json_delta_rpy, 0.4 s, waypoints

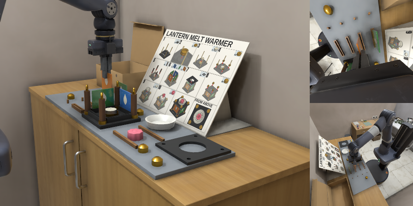R 542 108 125, 1 -1 -100, 100 0 1, 3. Base. Camera -37 -1075 414, 53 80 -29, 84 -55 1

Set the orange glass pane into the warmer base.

{"arm": {"position": {"x": -52.2, "y": -61.5, "z": 70.0}, "rotation": {"roll": 0.3, "pitch": 0.1, "yaw": -0.4}, "grip": 0.00}, "base": {"forward": 0.1, "left": 0.0, "turn_left": 0.1}}
